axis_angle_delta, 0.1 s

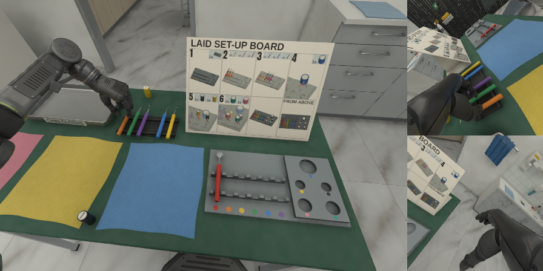R 410 -456 266, 0 0 -100, 100 0 0, 96, tips 15 -12 123, 21 106 124, 4 106 125, -13 107 122, -28 104 102. L 523 330 60, -1 0 -100, 1 100 0, 9, tips 15 -29 124, 15 -64 126, 7 -44 74, -10 -40 66, -21 -39 59. Base. Head 6 49. Camera 93 7 517, 62 7 -78, 10 -100 -1

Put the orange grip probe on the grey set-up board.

right position: 0.0 0.0 0.0; rotation: 0.95 0.30 0.12 0.1
left position: 0.6 0.9 -1.2; rotation: 0.90 -0.39 -0.17 0.5; gripper: 0.9; thumb: 0.0 -0.1 0.0; index: 0.0 0.0 0.0; middle: 0.0 0.0 0.0; ring: 0.0 0.0 0.1; little: -0.1 0.0 0.0
base: 0.0 0.0 0.0
head: 0.1 -0.1
